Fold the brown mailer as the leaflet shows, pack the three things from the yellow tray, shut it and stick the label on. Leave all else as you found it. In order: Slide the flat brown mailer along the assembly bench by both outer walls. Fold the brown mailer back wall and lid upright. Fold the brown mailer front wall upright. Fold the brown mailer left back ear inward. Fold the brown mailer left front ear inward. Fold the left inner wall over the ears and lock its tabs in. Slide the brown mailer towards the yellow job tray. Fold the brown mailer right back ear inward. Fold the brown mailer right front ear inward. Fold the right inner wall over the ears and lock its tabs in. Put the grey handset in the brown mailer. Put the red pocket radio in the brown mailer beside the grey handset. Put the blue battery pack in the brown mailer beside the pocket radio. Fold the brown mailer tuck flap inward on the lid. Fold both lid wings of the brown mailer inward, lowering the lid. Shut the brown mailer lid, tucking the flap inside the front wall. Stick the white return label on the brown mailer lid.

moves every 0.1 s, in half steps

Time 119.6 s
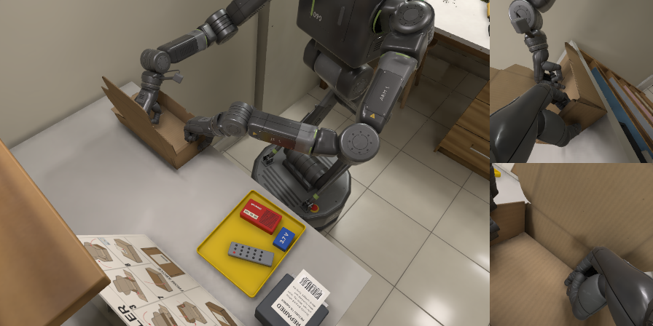C554 R423704430509598481449488415000t521544580i517550625m506544575r490540566l478539560e477667522 L462699411470594485575514435011t516466624i523440624m507440623r490457556l478458551e567657378

L499508504484500479500t506468485i499510497m498516492
L499510504488500485500
hold
hold
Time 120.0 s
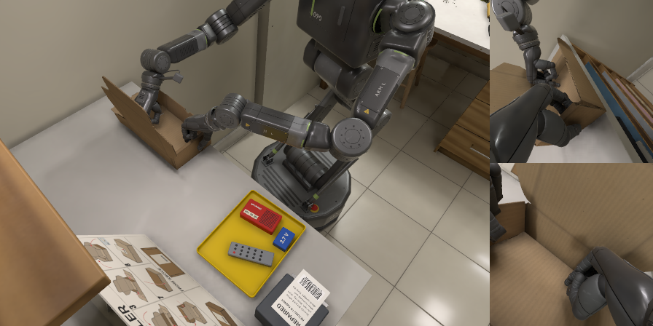C554 R423704430509598481449488415000t521544580i517550625m506544575r490540566l478539560e477667522 L462699412477595479575504434011t516467624i523441624m503441622r490457556l478458551e562654380

hold
L499506497506500489500t503479492i499505498m502509496
L497506497509500482500t501496499i500501500m500502500
L498506499508500484500t500501500i500499500m499500500
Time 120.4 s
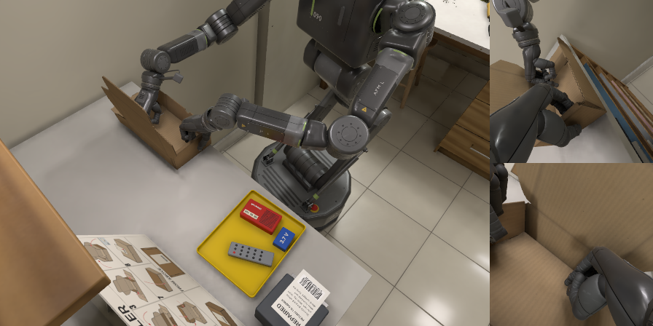C554 R423704430509598481449488415000t521544580i517550625m506544575r490540566l478539560e477667522 L461699412483597482575501434013t516469625i523440624m504441622r490457556l478458551e560653380

Lt500499500i501500500m499500500
Li500501500
hold
Lt500494499i500497501m503495503r500503510l501503509
Lt501490497i500499500m503498502r500503508l501503507
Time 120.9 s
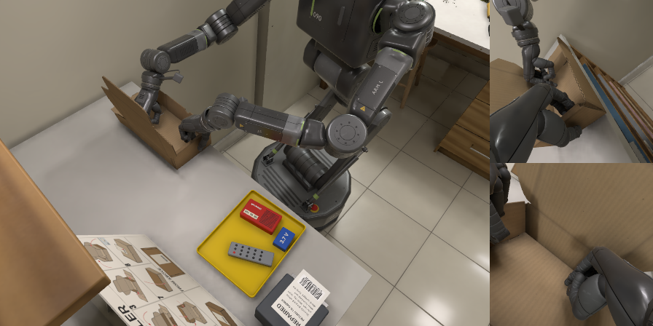C554 R423704430509598481449488415000t521544580i517550625m506544575r490540566l478539560e477667522 L461699412485597483575500434016t515470625i523438624m504439623r490458558l478459552e559652381

Lt501489497i500501500m502500501r500501503l501501503
L499510497t501491498m500503499r500499497l501499498
L497516497
L497520497t502493498r500499497l501499498
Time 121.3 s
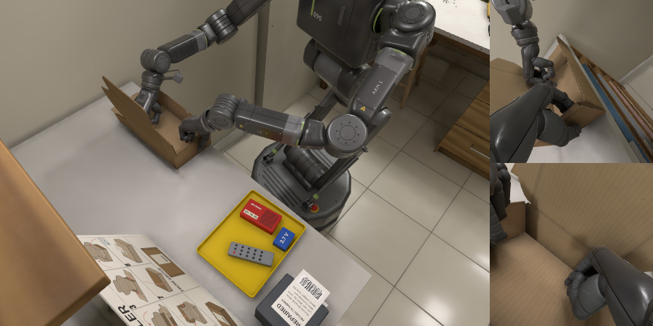C554 R423704430509598481449488415000t521544580i517550625m506544575r490540566l478539560e477667522 L461699412485597483575500434015t515468625i523438625m506438624r490458559l479460555e559652381

L498524495i500501500m500501500l500499498
L498528495t502494499i501500500m500499500
Ri498512502 L498532493r500501502
L499534491t501491498i500501500m500501500
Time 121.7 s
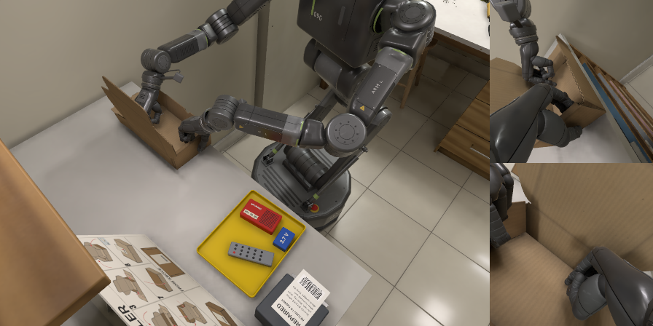C554 R424704431508598481449488415000t521544580i517551625m506544575r490540566l478539560e477667522 L461700412484597483575500434018t516470625i524437625m506438624r490457555l478459553e558653382

L501536492t500490498i499501500m500500501r500501503
L501540492
Ri498510502 L502542490t500491498i500500499r500501504l501501501
L502544490t500491498i500499500m501499500
